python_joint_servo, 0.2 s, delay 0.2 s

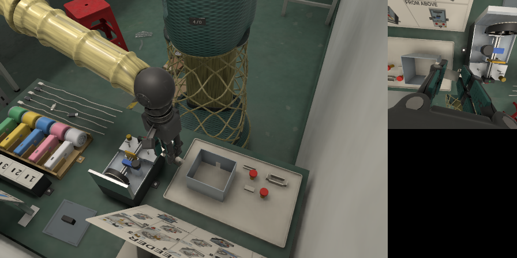R joints 113 27 68 104 106 74 98, 741 0 170, 1 1 -100, -46 -89 -1, 32. Torso joints 609. Base. Camera 1140 167 815, -59 -13 -79, -17 98 -4
arm.servo_j([1.974, 0.477, 1.184, 1.818, 1.843, 1.284, 1.718])
arm.gripper.move(0.032)
torso.move(0.609)
base.move(0.000, 0.000, 0.000)

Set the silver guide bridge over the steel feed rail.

arm.servo_j([1.980, 0.672, 1.154, 1.964, 1.783, 1.304, 1.483])
arm.gripper.move(0.023)
torso.move(0.610)
